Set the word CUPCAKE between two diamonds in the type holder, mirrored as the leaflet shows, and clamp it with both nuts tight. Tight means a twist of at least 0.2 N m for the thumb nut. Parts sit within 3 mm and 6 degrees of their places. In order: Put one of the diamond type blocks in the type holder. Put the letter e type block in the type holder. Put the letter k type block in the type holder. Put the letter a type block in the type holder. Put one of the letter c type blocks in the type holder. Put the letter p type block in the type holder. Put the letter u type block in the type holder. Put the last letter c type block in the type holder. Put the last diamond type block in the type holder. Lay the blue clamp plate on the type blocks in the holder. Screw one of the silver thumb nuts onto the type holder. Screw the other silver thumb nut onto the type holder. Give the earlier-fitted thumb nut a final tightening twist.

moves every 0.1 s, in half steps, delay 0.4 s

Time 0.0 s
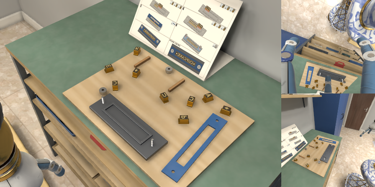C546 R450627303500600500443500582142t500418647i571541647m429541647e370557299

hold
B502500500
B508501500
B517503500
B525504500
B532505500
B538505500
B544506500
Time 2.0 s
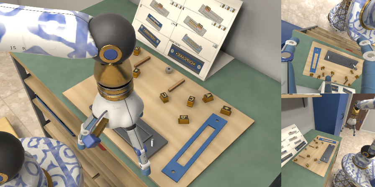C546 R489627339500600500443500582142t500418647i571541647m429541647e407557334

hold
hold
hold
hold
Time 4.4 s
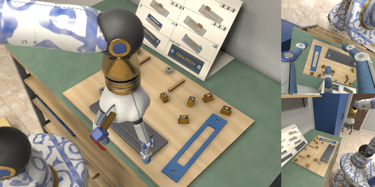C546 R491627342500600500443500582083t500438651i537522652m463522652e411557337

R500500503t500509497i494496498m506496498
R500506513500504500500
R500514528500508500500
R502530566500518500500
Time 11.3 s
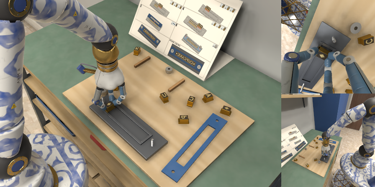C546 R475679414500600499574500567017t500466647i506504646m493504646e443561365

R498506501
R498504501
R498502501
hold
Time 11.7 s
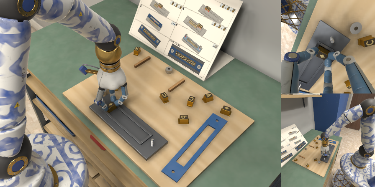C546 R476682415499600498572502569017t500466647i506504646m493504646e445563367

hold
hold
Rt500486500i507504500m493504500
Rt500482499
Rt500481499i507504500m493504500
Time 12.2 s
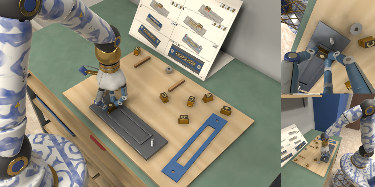C546 R476682416499600498572502569017t500466647i506504646m493504646e445563368

Rt500496499i506503500m495503500
Rt500506501i502501501m499501501
Rt500508501i500500501
Rt500506501i499499501
Rm501499500
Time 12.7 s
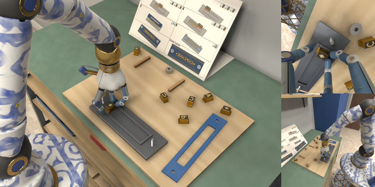C546 R476682416499600498572502569037t500449646i512507646m487507646e445563368

Rt500501500m501499500
hold
hold
R500472500
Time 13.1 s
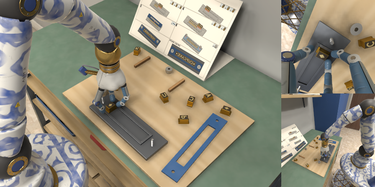C546 R476682416499600498572502569036t500456647i514508647m486508647e445563368

R500448500500498500500
R498450504500490500500
R497470513501478502500
R494484531501450502500
R489490546501422502500
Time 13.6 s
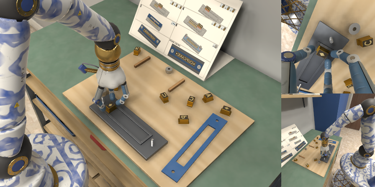C546 R476679416499600498572502569034t500457647i514508647m486508647e444562367

R483496555501404502500
R482500559503396500500
R483500561503394500500
R481500562503394500500
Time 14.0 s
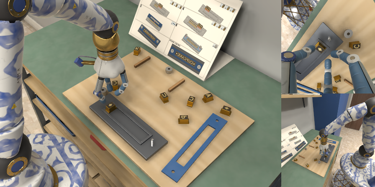C546 R475673420499600499551502586034t500457647i514508647m486508647e442561365

R483500561503394500500
R483500561504394502500
R483500561504394502500
R483500561503394500500
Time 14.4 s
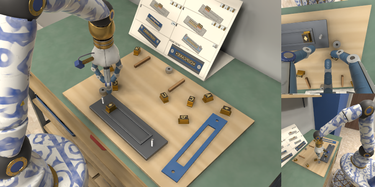C546 R471672433500600499479501598034t500457647i514508647m486508647e446564370

R483500561503394500500
R483500561503394500500
R483508558503398500500
R484516552504410499500
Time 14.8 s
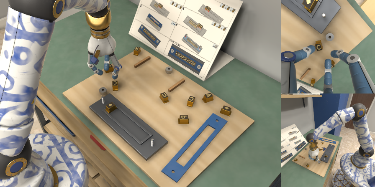C546 R468672446499600499416500555034t500457647i514508647m486508647e452569376

R489532537503436500500
R494544521503462500500
R496532508
R498512501502496499500
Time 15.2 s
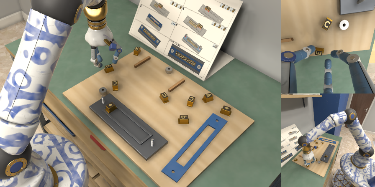C546 R464673458500600499402500483034t500457647i514508647m486508647e459576384

hold
hold
R508506504500500500500
R516516507500498500500
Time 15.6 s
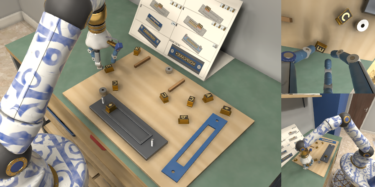C546 R463680462500600500409500459034t500457647i514508647m486508647e462582389

R512528505
R504530502
R500518500
R502506499
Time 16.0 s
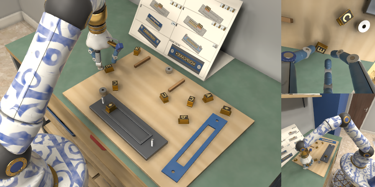C546 R464681463500600500409500459034t500457647i514508647m486508647e462583390

hold
hold
Rt500509500i493496500m507496500
hold
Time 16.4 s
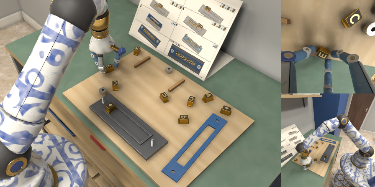C546 R465686463500600500409500458034t500457647i514508647m486508647e464586392

Rt500507500
hold
Rt500503499i497498498m503498498
Rt500504499i497497498m504498498
Rt500505499i496497498m504497497
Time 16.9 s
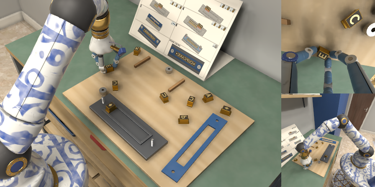C546 R466686463500600500409500458023t500463647i509505647m491505647e464585392

Rt500506498i497496498
Rt500507498
Rm503496497
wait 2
R500470500
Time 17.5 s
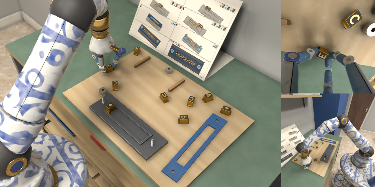C546 R466686463500600500409500458018t500466647i507504647m493504646e464585392

R500440500500502500500
R502430493500510500500
R504440486500522500500
R512458467500550500500
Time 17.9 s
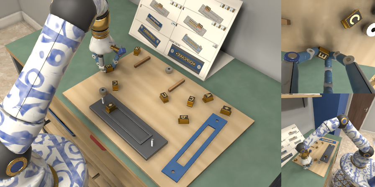C546 R466686463500600500409500458017t500466647i507504647m493504646e464586392

R516474448498580501500
R519486435498598501500
R521496431498604501500
R522500430497608500500
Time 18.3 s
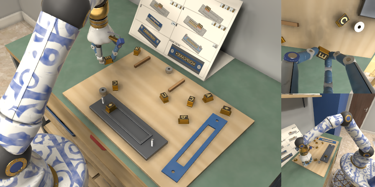C546 R466674462500600500406500465017t500466647i507504647m493504646e461580387

R522498430497608500500
R521498431498608501500
R521498428498608501500
R521500428497606500500
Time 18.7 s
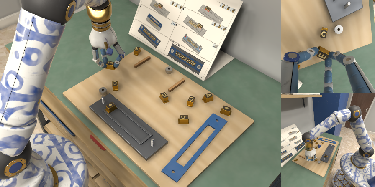C546 R470670449500600501405500530017t500466647i507504647m493504646e456571378

R521498431497606500500
R522498430498608501500
R522500430498608501500
R521504434498602501500
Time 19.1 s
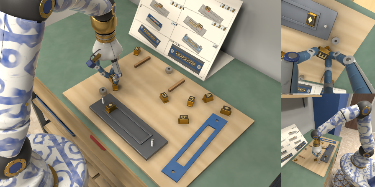C546 R474670434500600501455499589017t500466647i507504647m493504646e449565370

R518510441497592500500
R513520456497564500500
R507530476498538501500
R498540494498516501500
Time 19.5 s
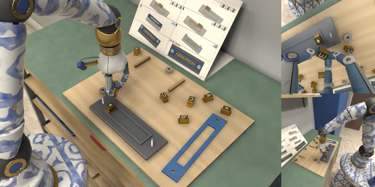C546 R478670420500600501531499595017t500466647i507504647m493504646e443561363

R492540506
R492526506
hold
R500500500
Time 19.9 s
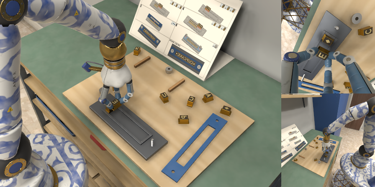C546 R481675410500600500573500569017t500466647i507504647m493504646e443560361

hold
hold
hold
R498502501503500500500
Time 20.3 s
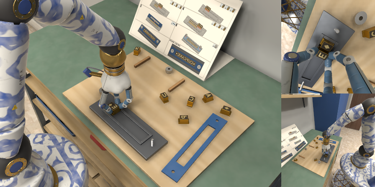C546 R480680411500600500574500568017t500466647i507504647m493504646e445562364

R497504503506498501500
R497506503504498502500
R497506503
R498508501
R500506500
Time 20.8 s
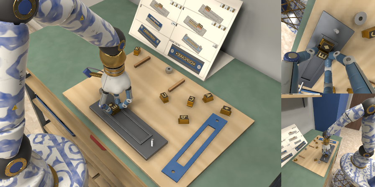C546 R480681411500600501574499568017t500466647i507504647m493504646e445562364

R500504500
hold
hold
Rt500486500i507504500m493504500
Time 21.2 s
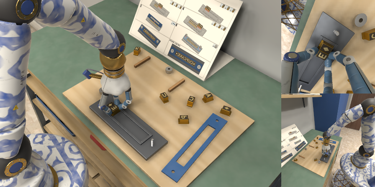C546 R479683412499600502573499568017t500466647i507504647m493504646e446562365

Rt500481499
Rt500481499i507504500m493504500
Rt500496499i505503500m495503500
Rt500506501i501501501m499501501
Rt500509501
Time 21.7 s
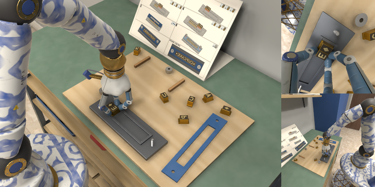C546 R479683412499600502573499568025t500459647i509505646m491505645e446562365

Ri499499500m501499501
Rt500503500
hold
hold
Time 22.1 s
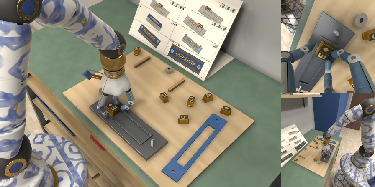C546 R479683412499600502573499568038t500452646i515509647m485509646e446562365

R500472500
R498446501500502500500
R501448507500510500500
R505468522500522500500
R510486549498548501500
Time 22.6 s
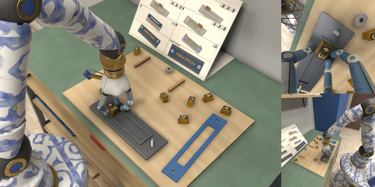C546 R479683412499600502573499568034t500457647i514508647m486508647e446562365

R511492574497576503500
R514496589497592503500
R516498595498600501500
R516500598498602501500
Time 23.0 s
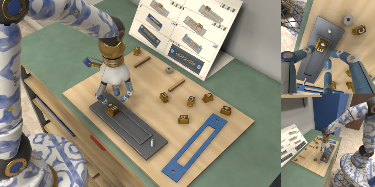C546 R480673415499600503581499559034t500457647i514508647m486508647e442560362

R515502599500604500500
R517502600500604500500
R517502600500604500500
R516502598500602500500
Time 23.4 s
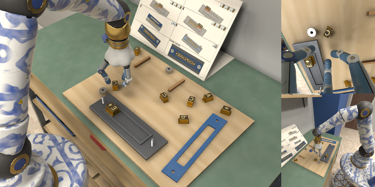C546 R483672434499600501600501495034t500457647i514508647m486508647e446565374

R516502598499604498500
R517500600499604498500
R517502600500602500500
R518510594502598499500
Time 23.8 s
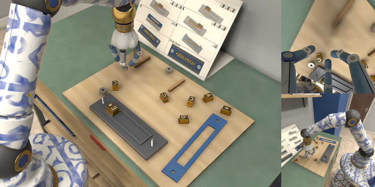C546 R487673455499600500570501428034t500457647i514508647m486508647e448575390

R516520585502590499500
R511536561500564500500
R508548535500538500500
R506534513502516499500
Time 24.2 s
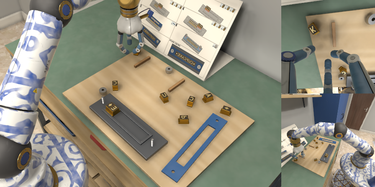C546 R490673475499600500503500400034t500457647i514508647m486508647e448591406

hold
hold
hold
R500500500
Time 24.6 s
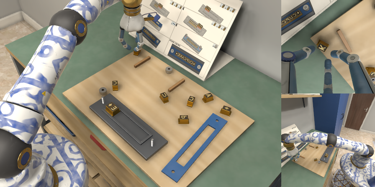C546 R492680486500600499463499407034t500457647i514508647m486508647e452611416

hold
R504502502
R511506504
R511514504
R504526502
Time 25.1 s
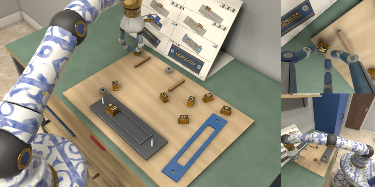C546 R492681486500600500462500407034t500457647i514508647m486508647e452612416

R500524500
R500514500
hold
hold
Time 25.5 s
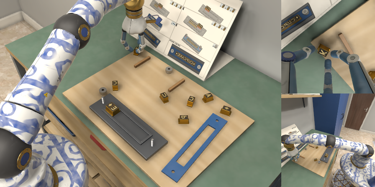C546 R494683487500600500462500407034t500457647i514508647m486508647e454615416

hold
Rt500509500i493496500m507496500
hold
Rt500507500
Ri496498499m504498499
Rt500503500i497498499m505497498
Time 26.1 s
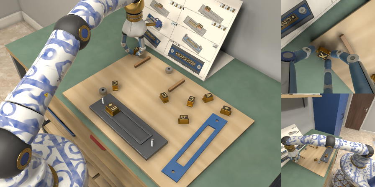C546 R494685487500600500462500407034t500457647i514508647m486508647e454616417

Rt500504500i497497499m505497498
Rt500505499i496497498
Rt500506499i496496498m504496498
Rt500507498i496496497m504496497
Rt500507497
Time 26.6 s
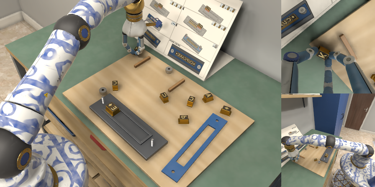C546 R494685487500600500462500407018t500465647i507504647m493504647e454616417

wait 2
R500468500
R502440499500498500500
R500432490500490500500
R498444476500478500500
R494460448500452500500
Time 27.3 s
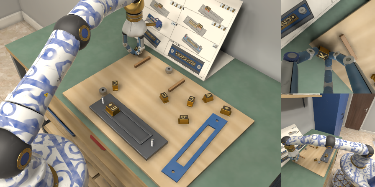C546 R494685487500600500462500407017t500466646i507504647m494504647e454616417

R489474421500424500500
R487486402500408500500
R487492394500400500500e492396421
R488496391500398500500
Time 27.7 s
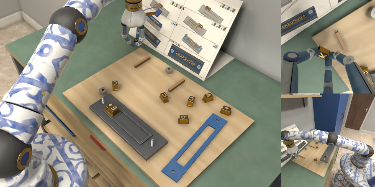C546 R493673484500600500474500404017t500466646i507504647m494504647e453609415

R488498391500396500500
R488498391499396498500
R489498392497398500500
R489498392498398501500
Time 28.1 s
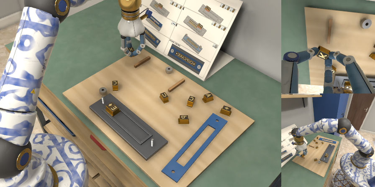C546 R491671463500600501539500408017t500466646i507504647m494504647e448585401

R489498392498398501500
R489498392498398501500
R490498394498398501500
R491502398498402501500
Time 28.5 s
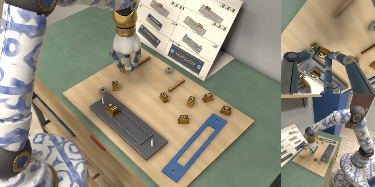C546 R488671441501600500592500460017t500466646i507504647m494504647e447571384

R492508408498412501500
R493520435497438500500
R496532464497464500500
R495540488498484501500
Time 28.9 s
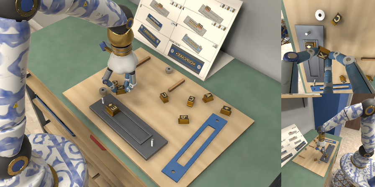C546 R486671418500600501595499533017t500466646i507504647m494504647e445562367

R493540504
R494526505
hold
R500500500
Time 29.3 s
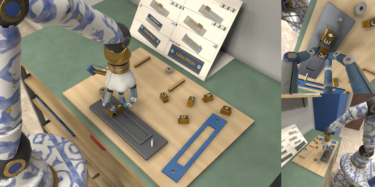C546 R484676407501600500574500567017t500466646i507504647m494504647e443560360

hold
hold
hold
R498500501500502497500
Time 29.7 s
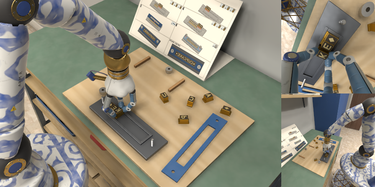C546 R483681407500600500574500568017t500466646i507504647m494504647e446561363

R495502504502502493500
R495506504
R496508501
R498508501
R498506501
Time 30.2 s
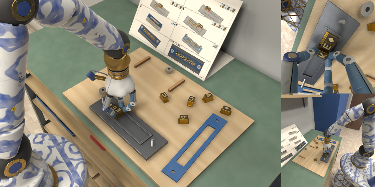C546 R483681408501600500574499567017t500466646i507504647m494504647e445561363

hold
hold
hold
Rt500488500i507504500m493504500
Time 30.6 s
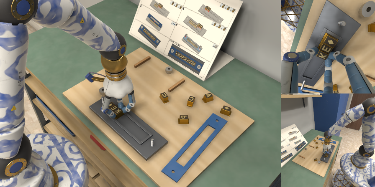C546 R483682408503600501574497567017t500466646i507504647m493504647e445561364

Rt500481500
Rt500480499i507504499m493504499
Rt500496500i505503500m495503500
Rt500506501i502501501m498501501
